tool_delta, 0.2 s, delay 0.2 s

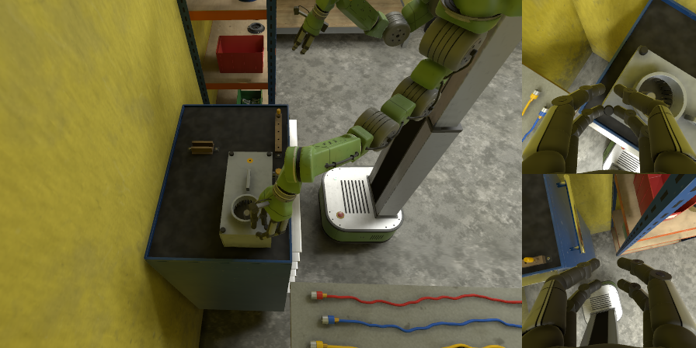R 132 744 1113, -39 91 10, 23 -1 97, 24, tips 18 -20 147, 18 20 147, -18 20 146, -18 -20 147. L -22 781 340, -37 91 -20, -48 0 88, 11, tips 18 14 146, 18 -13 146, -18 -14 147, -18 14 147. Base. Camera 926, -3 83 55, 100 3 0

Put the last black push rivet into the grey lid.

R500500500500500500499i500500500m500500500r500500500 L497499504501501502500t500500500i500499500m500505499r500494499 B500500500
